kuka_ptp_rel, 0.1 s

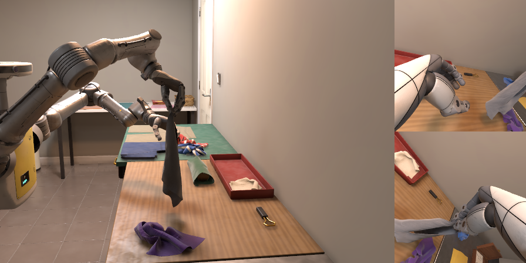R joints 130 41 -95 70 -93 94 -136, 654 -82 375, -1 -44 -90, 100 -6 2, 0, tips 18 47 135, 26 53 135, 9 53 136, -11 52 132. L joints 93 84 -94 124 58 -12 114, 637 145 234, 1 -86 -52, -100 -1 0, 35, tips 14 -25 134, 25 -76 135, 7 -76 135, -11 -76 132. Torso joints 556. Base. Camera 577 -1319 571, 13 97 -21, 99 -13 1

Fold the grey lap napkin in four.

R: PTP_REL {A1 0.18, A2 -0.21, A3 -0.07, A4 -0.08, A5 -0.33, A6 -0.12, A7 -0.99}
L: PTP_REL {A1 -1.41, A2 0.00, A3 0.67, A4 -0.21, A5 -0.86, A6 1.41, A7 0.02}
L: GRIP(35.0)
